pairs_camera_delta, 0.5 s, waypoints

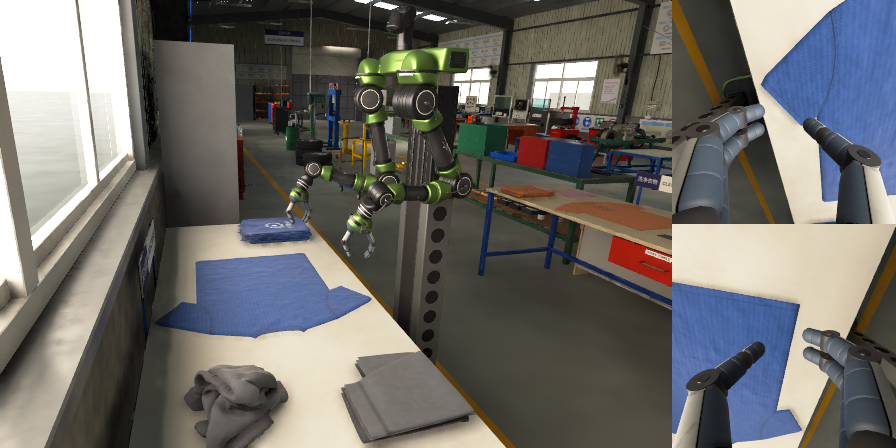R -169 -20 2047, -3 96 29, 85 -13 52, 41, tips 0 -30 145, 12 28 147, -12 28 147. L 82 108 1635, -3 96 28, -100 -2 -4, 42, tips 0 30 146, 12 -29 147, -12 -29 147. Base. Camera 746, 3 -96 -28

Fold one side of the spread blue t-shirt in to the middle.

R: position x=-2 y=+33 z=+11 rotation rx=+0.0 ry=+0.5 rz=+0.1 grip=+1 thumb thumb_x=+0 thumb_y=+0 thumb_z=+0 index index_x=+0 index_y=+0 index_z=+0 middle middle_x=+0 middle_y=+0 middle_z=+0 | L: position x=-1 y=+25 z=+9 grip=+1 thumb thumb_x=+0 thumb_y=+0 thumb_z=+0 index index_x=+0 index_y=+0 index_z=+0 middle middle_x=+0 middle_y=+0 middle_z=+0 | base forward=+0 left=+0 turn_left=+0.0
